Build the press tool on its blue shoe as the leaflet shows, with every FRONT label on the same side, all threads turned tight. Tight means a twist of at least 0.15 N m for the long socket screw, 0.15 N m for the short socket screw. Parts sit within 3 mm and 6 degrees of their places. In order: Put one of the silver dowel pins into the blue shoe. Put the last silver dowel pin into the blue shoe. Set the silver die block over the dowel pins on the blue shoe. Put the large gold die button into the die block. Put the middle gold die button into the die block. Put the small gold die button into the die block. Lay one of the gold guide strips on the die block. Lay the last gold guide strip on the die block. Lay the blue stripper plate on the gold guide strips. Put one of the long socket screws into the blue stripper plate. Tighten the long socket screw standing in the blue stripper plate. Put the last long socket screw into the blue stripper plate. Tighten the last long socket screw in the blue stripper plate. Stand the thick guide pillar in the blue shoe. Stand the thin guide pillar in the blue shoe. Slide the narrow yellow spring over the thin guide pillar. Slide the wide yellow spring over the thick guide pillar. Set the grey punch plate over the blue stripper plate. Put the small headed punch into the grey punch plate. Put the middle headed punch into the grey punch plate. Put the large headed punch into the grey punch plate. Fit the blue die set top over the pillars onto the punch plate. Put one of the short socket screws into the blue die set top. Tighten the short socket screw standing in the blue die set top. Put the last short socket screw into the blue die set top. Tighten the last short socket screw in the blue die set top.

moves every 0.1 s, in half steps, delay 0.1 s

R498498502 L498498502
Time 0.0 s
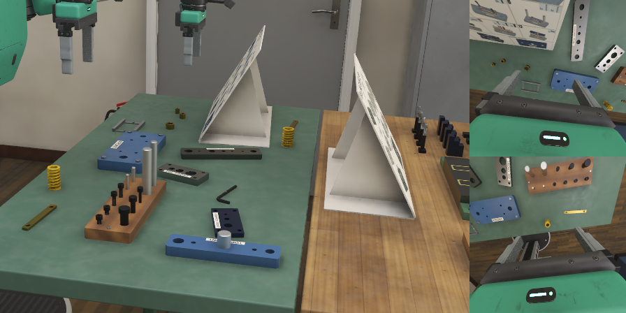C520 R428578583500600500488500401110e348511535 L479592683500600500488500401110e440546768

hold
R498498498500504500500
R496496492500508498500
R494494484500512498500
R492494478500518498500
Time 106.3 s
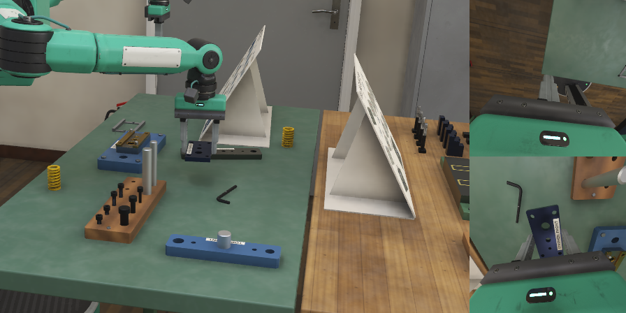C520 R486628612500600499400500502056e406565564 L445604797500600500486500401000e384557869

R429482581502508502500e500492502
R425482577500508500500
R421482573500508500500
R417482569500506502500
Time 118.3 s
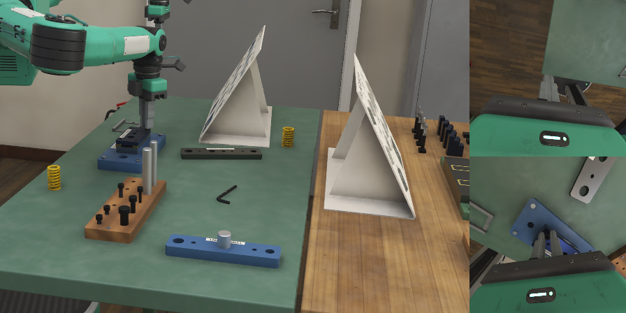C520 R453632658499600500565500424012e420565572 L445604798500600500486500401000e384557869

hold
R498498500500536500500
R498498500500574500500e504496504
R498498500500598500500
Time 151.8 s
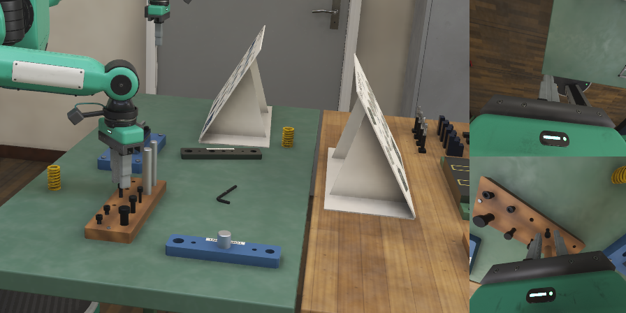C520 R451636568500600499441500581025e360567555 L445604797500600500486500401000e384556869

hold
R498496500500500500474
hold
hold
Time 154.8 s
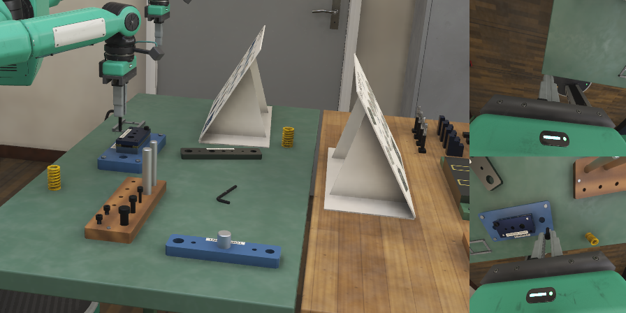C520 R441613625500600500500500400012e381566556 L445604798500600500486500401000e384557869

R487498556502432500500
R492520544500446500500
R494540530500462500500
R496544514500480500500
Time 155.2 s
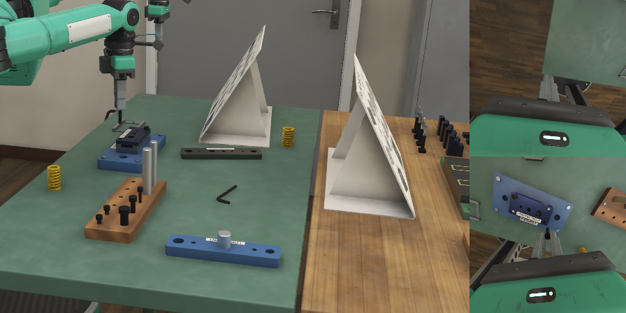C520 R440615635500600500544500410012e390566558 L445604798500600500486500401000e384557869

R496534504
R498516500
hold
hold
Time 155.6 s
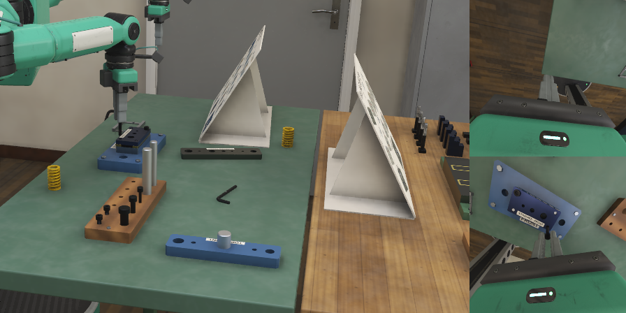C520 R439621636500600500549500413012e390566558 L445604798500600500486500401000e384557869

hold
hold
R498506500
R496512502
R496514502
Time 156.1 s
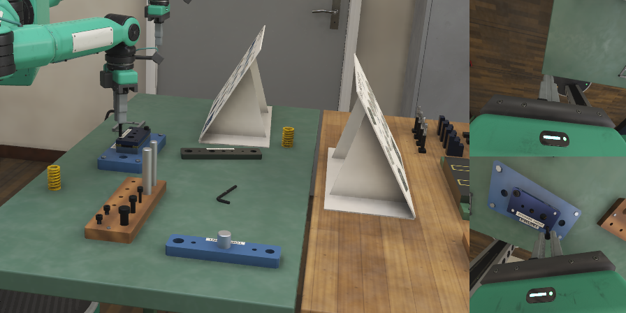C520 R439623637500600500549500413012e390566558 L445604798500600500486500401000e384557869

R498512500
hold
R498502500
hold
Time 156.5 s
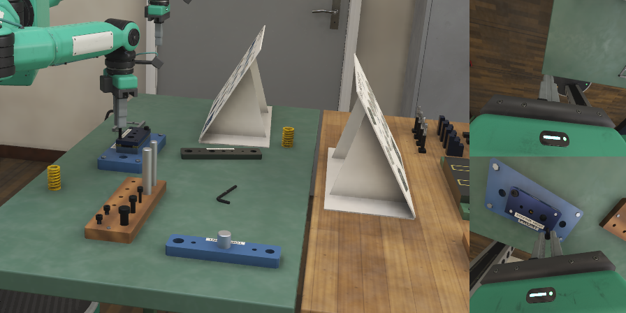C520 R439625636500600500549500413012e390567558 L445604798500600500486500401000e384557869

hold
hold
R498508500
R498518500
R498524500
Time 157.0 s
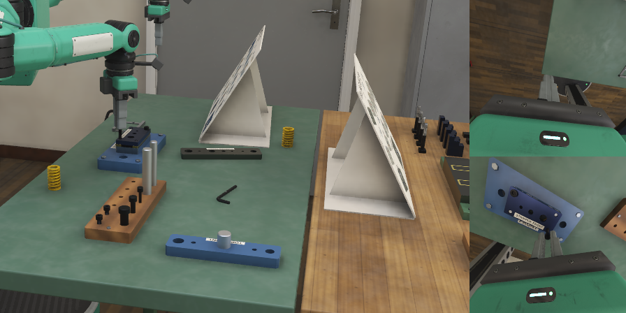C520 R439627636500600500549500413012e390567558 L445604798500600500486500401000e384557869

R498524500
R498518502
R498512502
R498506500
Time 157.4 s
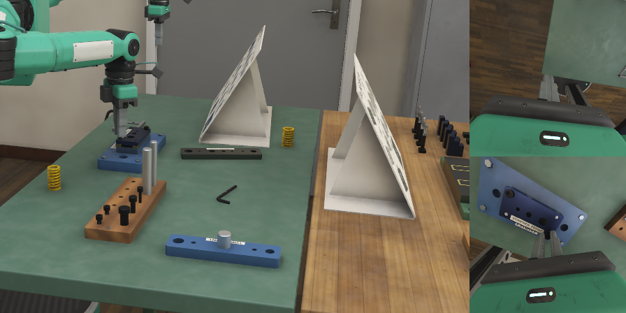C520 R439631637500600500549500413012e391567558 L445604798500600500486500401000e384557869

hold
hold
R498500500500536500500
R498500500500574500500
R498500500500598500500
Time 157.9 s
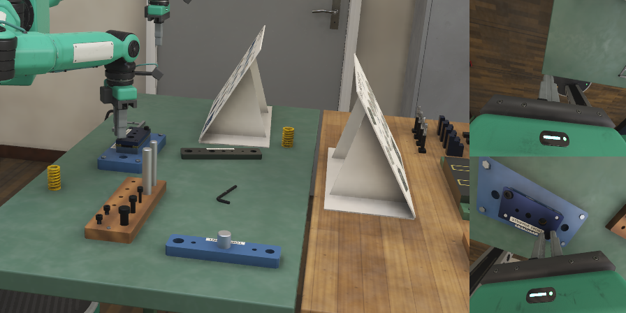C520 R439631637500600500533500405012e391568558 L445604798500600500486500401000e384557869

R498500500500612500500
R498500500500620500500
R498500500500620500500e504496498
R498500500500620500500
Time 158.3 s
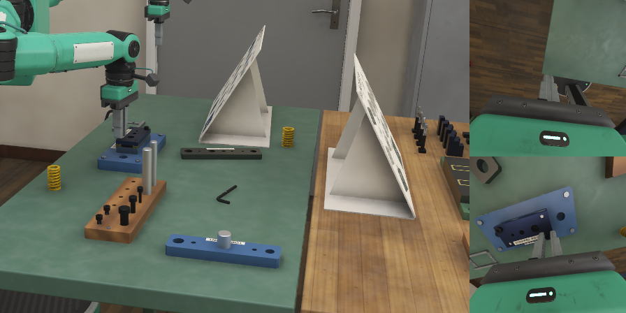C520 R439631637499600500453500412012e391567558 L445604798500600500486500401000e384556869

R498500500500620500500
R498500500500620500500
R498500500500620500500
R498500500500620500500
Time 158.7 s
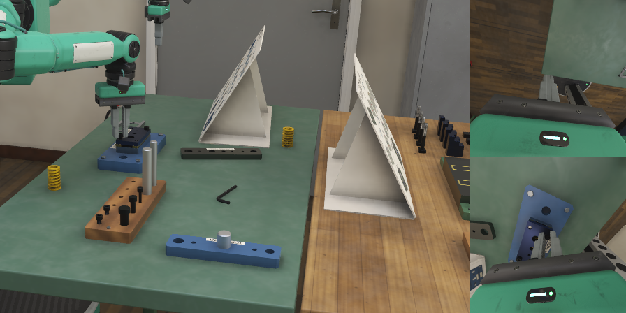C520 R439631637499600500402499480012e390567558 L445604798500600500486500401000e384556869

R498498500500620500500
R498498500498620500500
R498498500498620500500
R498498500500620500500
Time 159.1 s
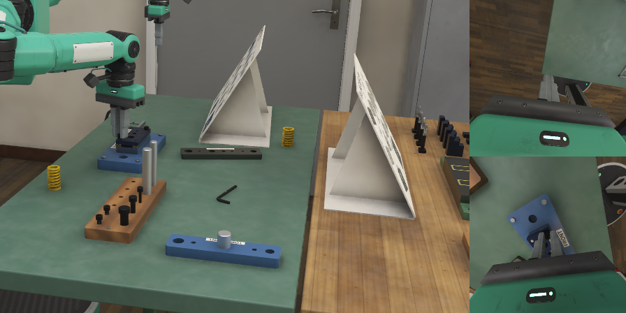C520 R439632637499600500422499563012e391568558 L445604798500600500486500401000e384556869

R498498500500620500500
R498498500498620500500
R498498500498620500500
R498498500498620500500
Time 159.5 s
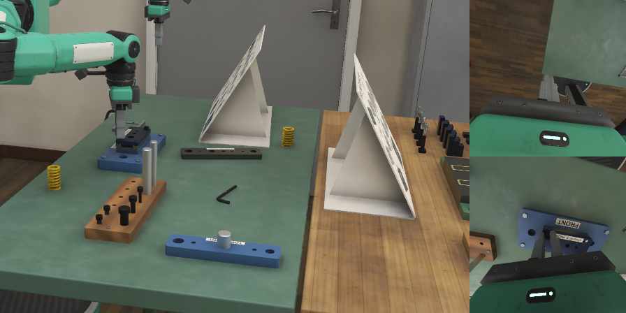C520 R439632637499600500499500600012e390568558 L445604798500600500486500401000e384556869

R498498500498620500500
R498498500498620500500
R498498500498620500500
R498498500498620500500
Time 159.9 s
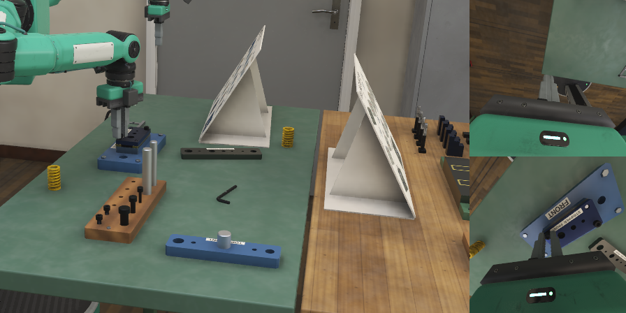C520 R439632637499600500576501565012e390568558 L445604798500600500486500401000e384556869

R498498500498616500500
R498498500498606500500
R498498500500588500500
R498498500500552500500
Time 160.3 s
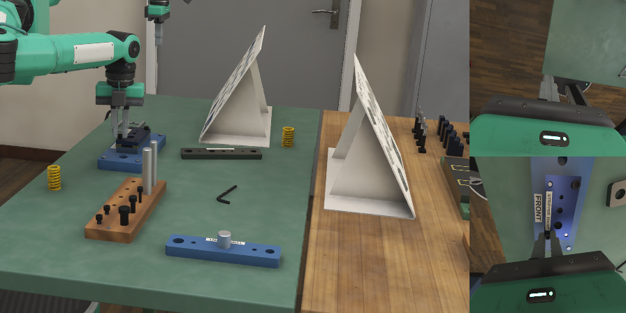C520 R439632637499600500599501489012e391568558 L445604798500600500486500401000e384556869

R498498500500520500510
R498498500500504500506
hold
hold
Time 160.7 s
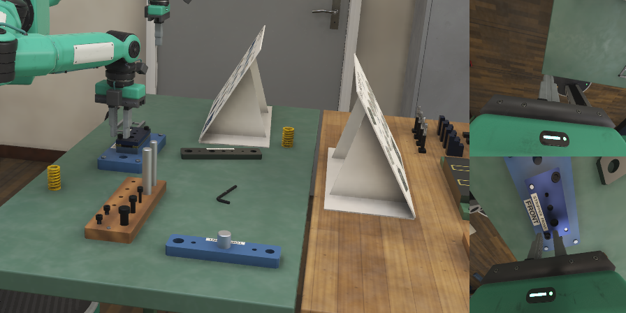C520 R439632637499600500597501474018e391568558 L445604798500600500486500401000e384556869

R498498500500494500500
R498498500500464500500
R498498500500430500500
R498498500500404500500
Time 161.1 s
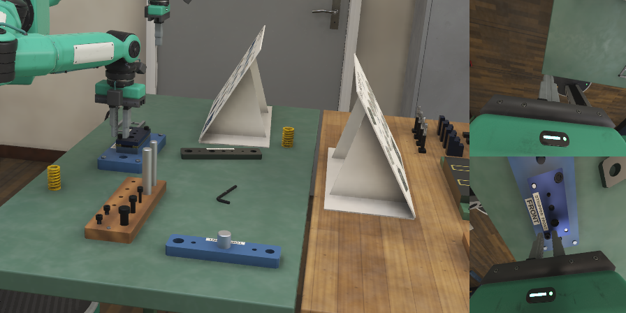C520 R439631636499600500600501491018e391568558 L445604798500600500486500401000e384556869

R498498500502388500500
R498498500502382500500
R498498500500380498500
R498500500500380498500
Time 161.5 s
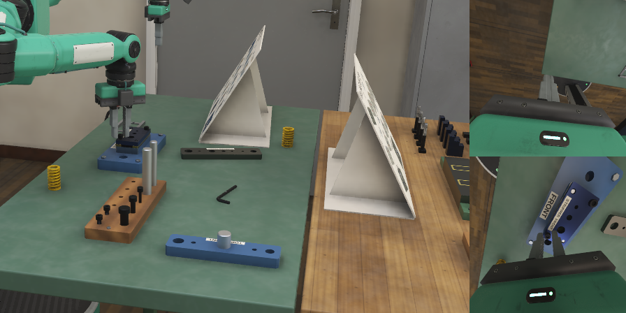C520 R439631636499600500575501566018e390569558 L445604798500600500486500401000e384556869

R498500502500380500500
R498498502500380500500
R498498500500380500500
R498498500500380500500
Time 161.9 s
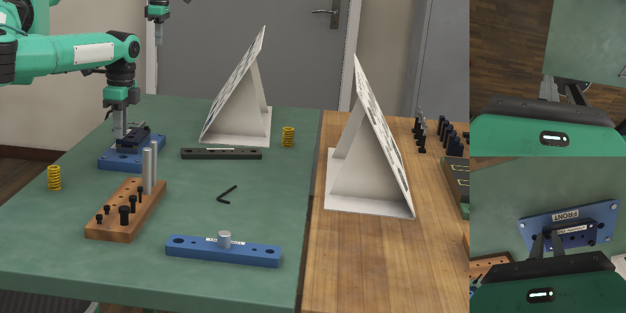C520 R439632637499600500496500600018e390569558 L445604798500600500486500401000e384556869

R498498500502380500500
R498498500502380500500
R498498500500380500500
R498498500500380500500
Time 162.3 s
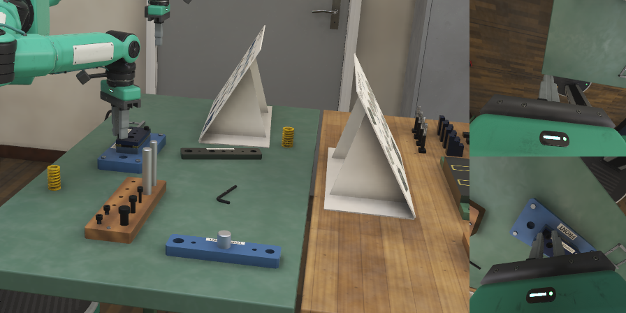C520 R439631636499600500421500561018e390569558 L445604798500600500486500401000e384556869

R498498500500380500500
R498498500500380500500
R498498502500380500500
R498500502502380500500
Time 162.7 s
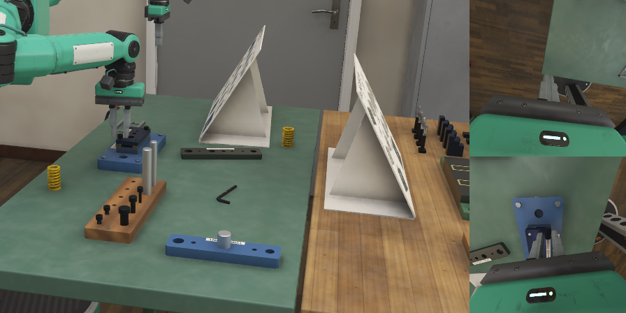C520 R439631636499600499403499478018e390569558 L445604798500600500486500401000e384556869

R498500500502380500500
R498498500500380500500
R498498500500380500500e508498500
R498498500500380500500
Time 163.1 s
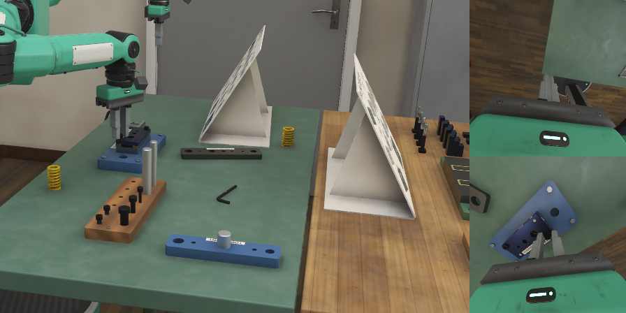C520 R439632637499600500455500410018e390569558 L445604798500600500486500401000e384556869

R500498500500382500500
R498498500500392500500
R498498500500412500500
R498498500500448500500
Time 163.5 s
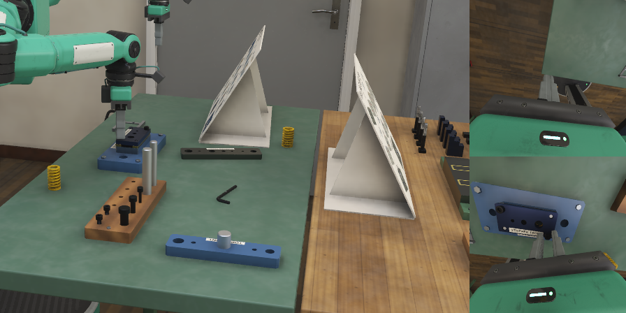C520 R439631636499600500535500406018e390569558 L445604798500600500486500401000e384556869

hold
hold
R498498500500500500500
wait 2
R498500500500500500482
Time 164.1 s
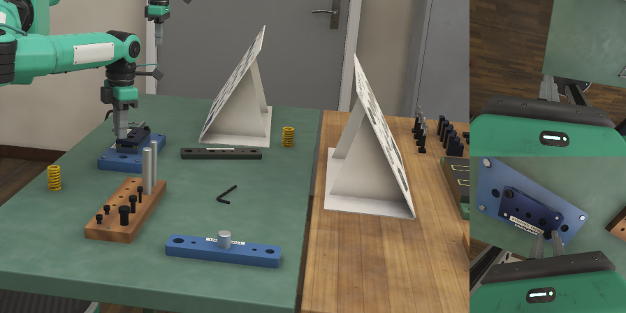C520 R439631636499600500549501413018e390569558 L445604798500600500486500401000e384556869

hold
hold
hold
R498500500500506498500
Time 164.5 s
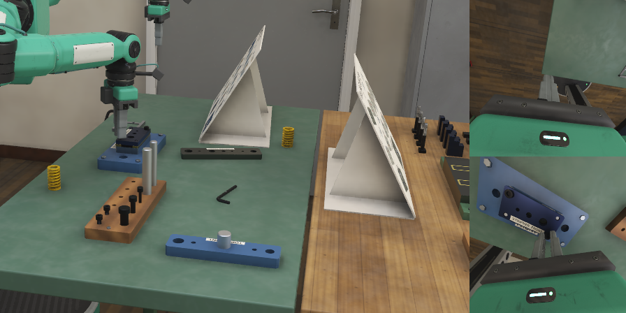C520 R439631637499600500549501413011e390569558 L445604798500600500486500401000e384556869

R498500500500536498500
R498500500498570500500
R498500500498596500500
R498500500500612500500
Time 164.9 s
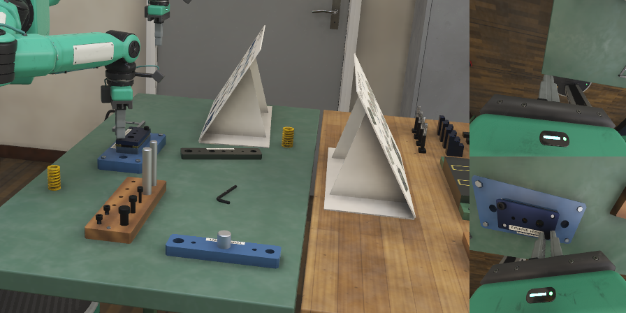C520 R439631637499600500506500400011e390569558 L445604798500600500486500401000e384556869

R498500500500618500500
R498500500500620500500
R498500500500620500500
R498500500500620500500
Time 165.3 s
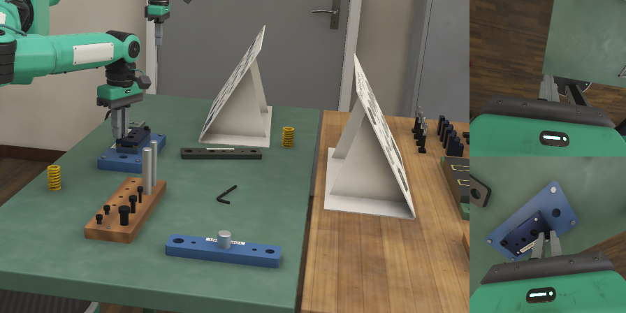C520 R439632636499600500427500431011e390569558 L445604798500600500486500401000e384556869

R498500500500620500500
R498500500498620500500
R498500500498620500500
R498500500500620500500
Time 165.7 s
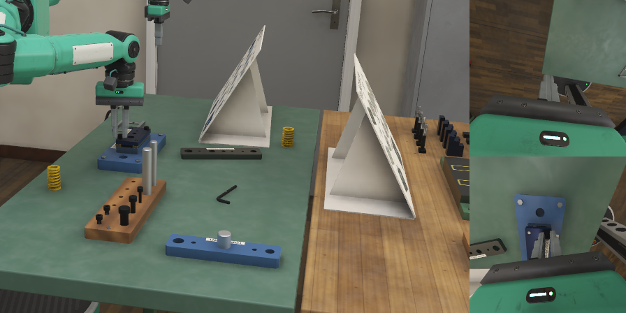C520 R439632636499600500401499512011e390569558 L445604798500600500486500401000e384556869

R498500500500620500500
R498500500500620500500
R500500500500620500500
R500500500500620500500
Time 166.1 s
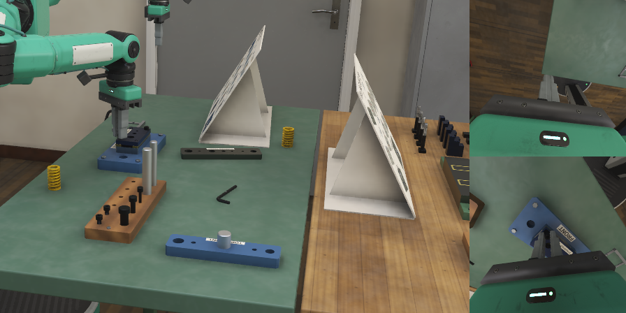C520 R439632637499600500446500584011e390569558 L445604798500600500486500401000e384556869

R500500500500620500500
R500500500500620500500
R500500500500620500500
R500500500500620500500
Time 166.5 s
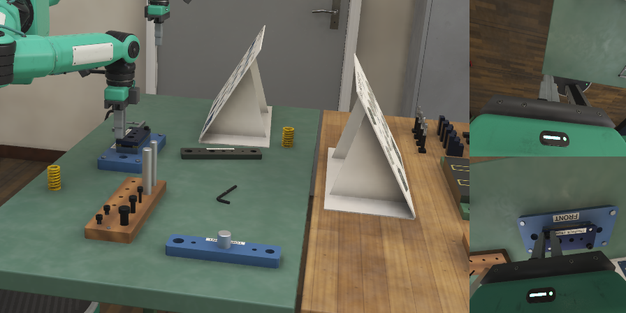C520 R439632637499600500531500595011e390570558 L445604798500600500486500401000e384556869

R500500500498620500500e506496502 Le502500498
R500500500498620500500
R498500500500620500500
R498500500500618500500
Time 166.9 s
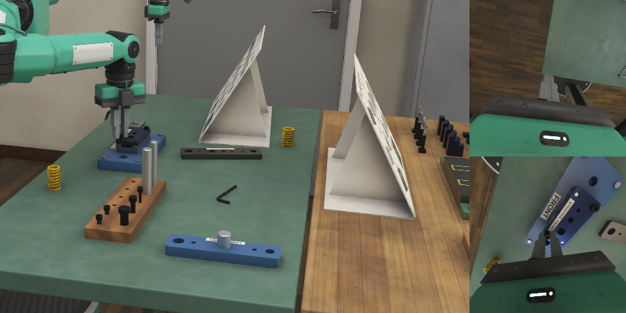C520 R439632637500600500593500537011e390569558 L445604798500600500486500401000e384556869

R498500500500606500500
R498500500500588500500
R498500500500554500500
R498500500500520500510
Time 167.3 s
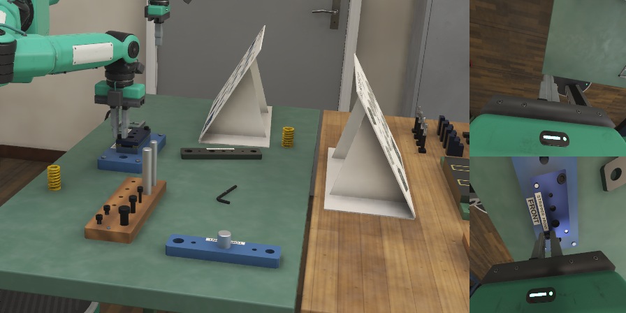C520 R439632637500600500597500475011e390569558 L445604798500600500486500401000e384556869

R498500500500502500507
hold
hold
R498498500500494500500
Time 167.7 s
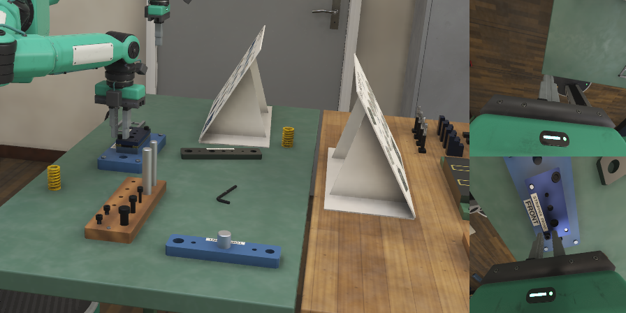C520 R439632637500600500597500474018e390569558 L445604798500600500486500401000e384556869

R498498500500466500500
R498498500500432500500
R498498500500402500500
R498498500500388500500
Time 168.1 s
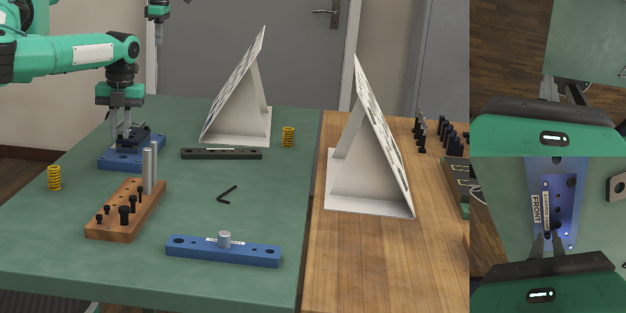C520 R439632636499600500598501518018e390569558 L445604798500600500486500401000e384556869

R498498500500382500500
R498498500500380500500
R498498500500380500500
R498498500500380498500
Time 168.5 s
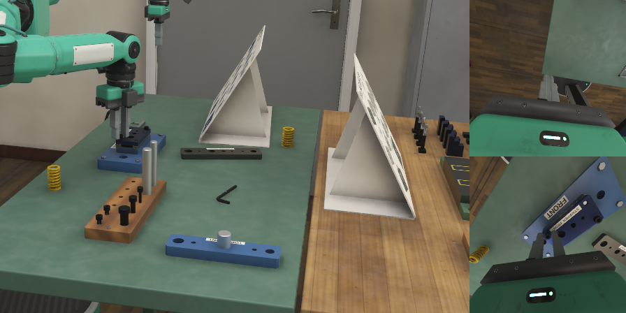C520 R439632636499600500549501587018e390569558 L445604798500600500486500401000e384556869

R498498502502380498500
R498498500502380500500
R498500500500380500500
R498500500500380500500
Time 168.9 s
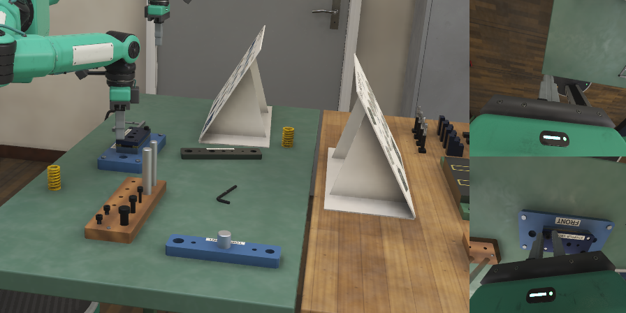C520 R439632636499600500464500593018e390569558 L445604798500600500486500401000e384556869

R498498502500380500500
R498498500500380500500
R498498500502380500500
R498498500502380500500
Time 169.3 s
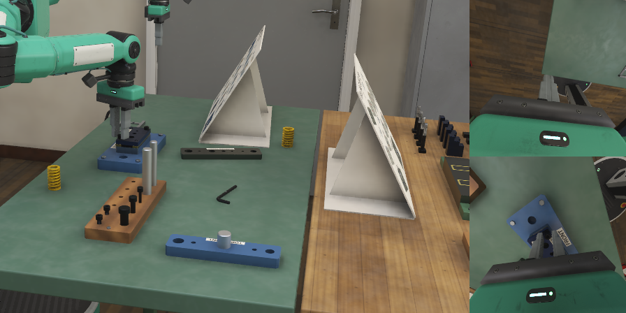C520 R439632636499600500405499532018e390570558 L445604798500600500486500401000e384556869

R498498500500380500500
R498498500500380498500
R498498500502380500500
R498498500500380500500
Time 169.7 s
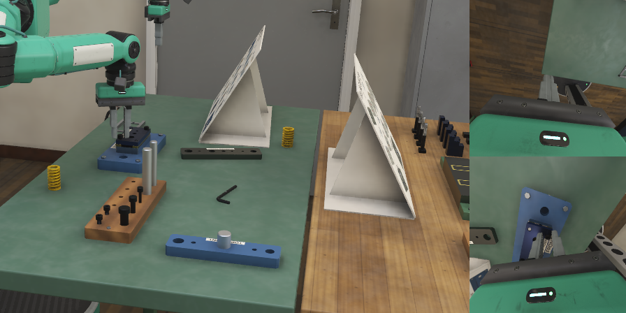C520 R439632636499600500415499447018e390569558 L445604798500600500486500401000e384556869

R498500500500380500500e508500500
R498500502500380500500
R500498500500380500500
R498498500500382500500
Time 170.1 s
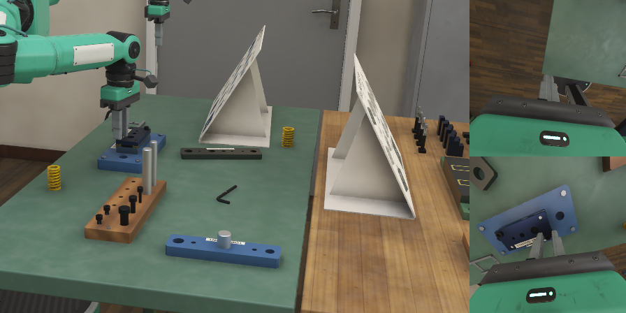C520 R439632637499600500487500401018e390569559 L445604798500600500486500401000e384556869

R498498500500394500500
R496498500500412500500
R498498500500446500500
R498498500
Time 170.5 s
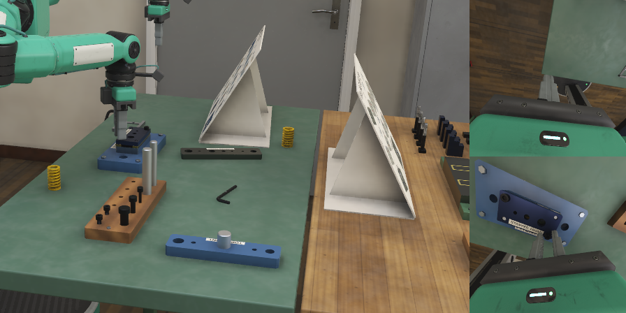C520 R439632636499600500547500412018e390569558 L445604798500600500486500401000e384556869

hold
hold
R498498500500500500482
hold
hold
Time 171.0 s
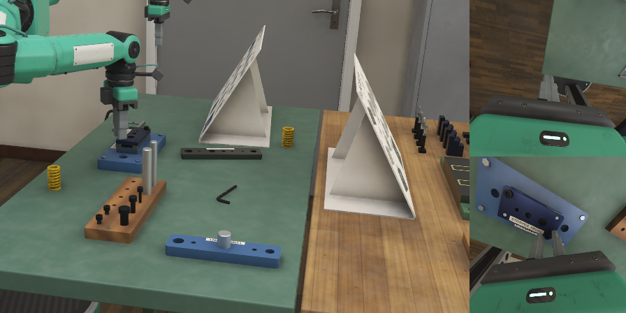C520 R439632637499600500549500413012e390569558 L445604798500600500486500401000e384556869

hold
R498498500500520500500
R498498500500554500500
R498498500500584500500
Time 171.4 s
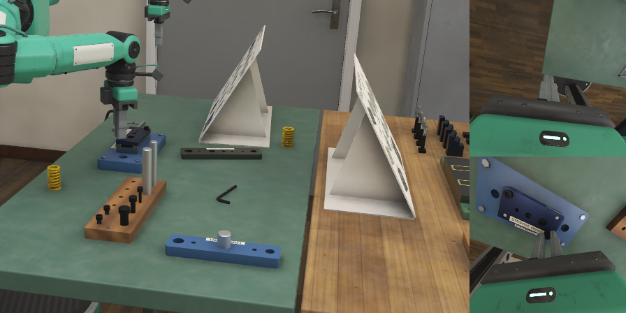C520 R439632637499600500539500408012e390569559 L445604798500600500486500401000e384556869

R498498500500606500500
R498500500500616500500
R498500500500620500500
R498500500500620500500
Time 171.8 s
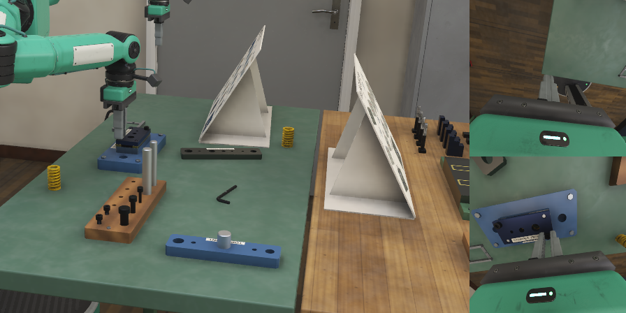C520 R439632637499600500463500407012e390569558 L445604798500600500486500401000e384556869

R498500500498620500500
R498500500498620500500
R498500500500620500500
R498500500500620500500
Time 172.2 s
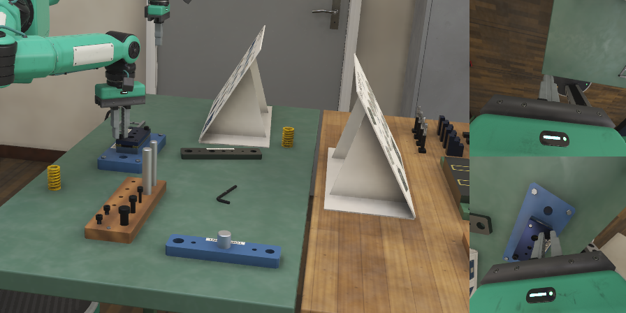C520 R439632637499600500405499469012e390570558 L445604798500600500486500401000e384556869

R498500500500620500500
R498500500500620500500
R498500500500620500500
R498500500500620500500
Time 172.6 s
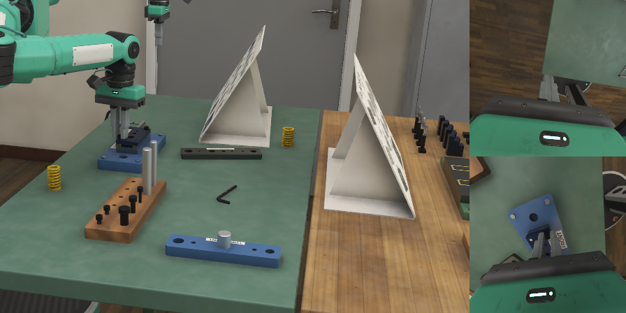C520 R439632637500600500416499554012e390570558 L445604798500600500486500401000e384556869

R498500500500620502500
R498500500500620502500
R498500500500620500500
R498500500498620500500
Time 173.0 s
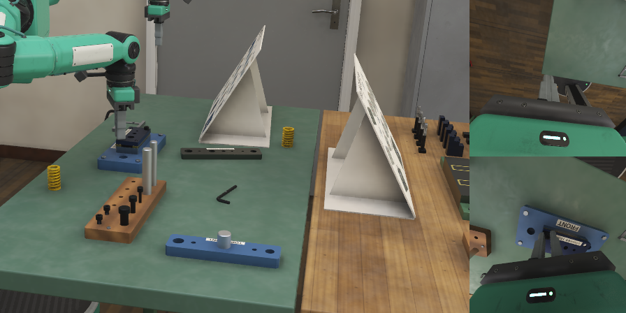C520 R439632637499600501488499599012e390570558 L445604798500600500486500401000e384556869

R498500500498620500500
R498500500500620500500
R498500500500620500500
R498500500500620500500e508498502
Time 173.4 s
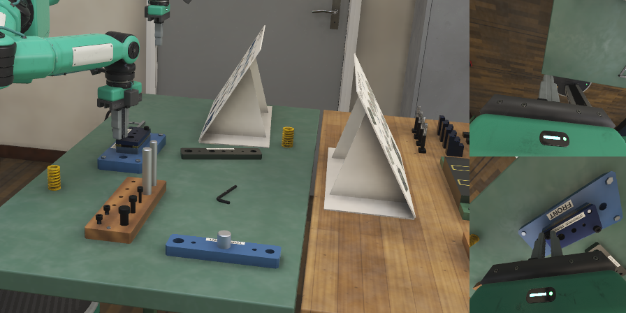C520 R439632637500600500569500573012e390570558 L445604798500600500486500401000e384556869

R498500500500620500500
R498500500500612502500
R498500500500600502500
R498500500500572500500
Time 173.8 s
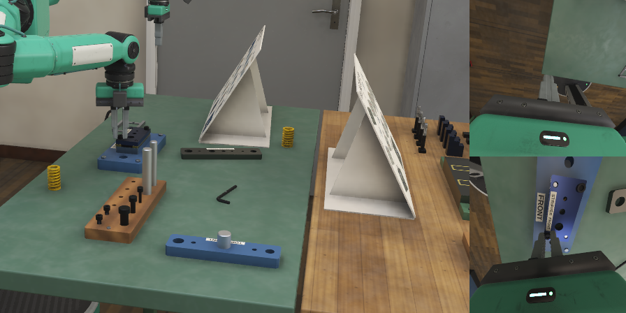C520 R439632636500600500600500498012e390569558 L445604798500600500486500401000e384556869

R498500500500534500500
R498500500500508500510
R498500500500500500506
hold
